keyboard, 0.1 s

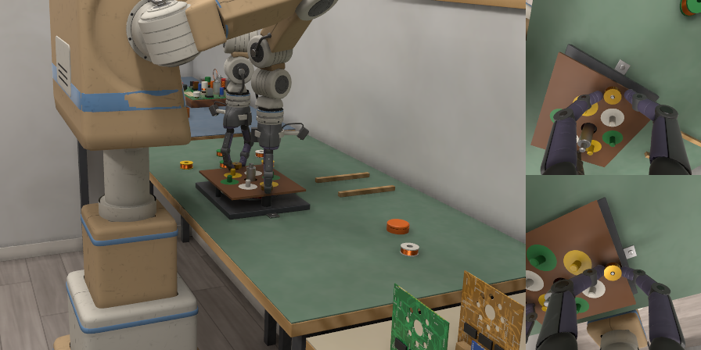R 24 481 1479, 0 100 0, 1 0 -100, 20, tips 0 -20 145, 0 17 145. L -51 480 1652, 0 100 1, 55 0 83, 32, tips 0 25 146, 0 -24 146. Base. Camera 543, 1 30 96, 100 -3 0

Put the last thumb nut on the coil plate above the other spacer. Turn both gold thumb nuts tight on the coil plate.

R> f1 q11 z16 thumb 0 -1 0 index 0 1 0 L> q11
